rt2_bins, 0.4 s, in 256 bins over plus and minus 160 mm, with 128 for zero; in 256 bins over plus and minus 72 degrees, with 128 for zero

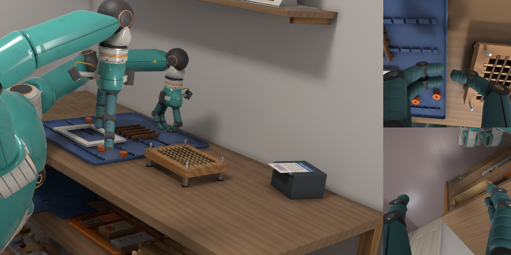R 292 -329 270, 0 0 -100, 0 100 0, 126, tips 0 -75 146, 12 74 147, -12 74 147. L 542 345 85, -3 6 -100, 47 -88 -7, 9, tips 0 14 129, 12 -13 131, -12 -13 131. Base. Camera 177 -1576 637, 22 94 -26, 97 -20 11

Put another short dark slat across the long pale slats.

0 128 128 128 128 128 128 0 128 128 128 128 128 128 128 128 128 112 195 117 132 131 130 236 128 128 128 128 128 128 128 128 128 128 128 128
